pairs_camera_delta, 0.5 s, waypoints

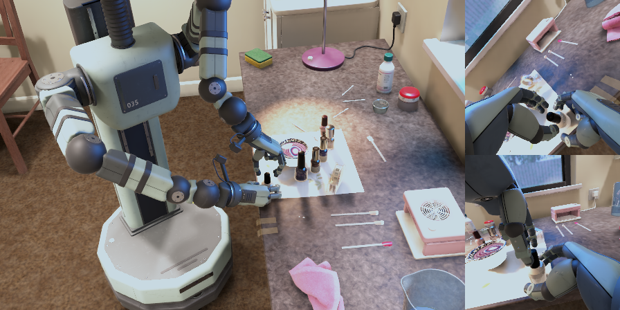R 92 85 1341, 38 -11 92, 91 22 -36, 43, tips 12 11 104, 20 66 105, 5 67 105, -9 34 55. L 92 44 1316, -3 83 56, -100 1 -7, 32, tips 13 -17 104, 20 -61 105, 6 -61 105, -9 -34 55. Camera 955, -8 -77 -64

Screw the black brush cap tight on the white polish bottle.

R: position x=+0 y=+1 z=+0 grip=-17 thumb thumb_x=+0 thumb_y=+8 thumb_z=+0 index index_x=+0 index_y=-10 index_z=+0 middle middle_x=+0 middle_y=-9 middle_z=+0 ring ring_x=+0 ring_y=+0 ring_z=+0 | L: position x=-1 y=+2 z=+2 rotation rx=-12.6 ry=-3.2 rz=-11.3 grip=-4 thumb thumb_x=+0 thumb_y=-3 thumb_z=+0 index index_x=-1 index_y=+1 index_z=+0 middle middle_x=+0 middle_y=+1 middle_z=+0 ring ring_x=+0 ring_y=-1 ring_z=+0
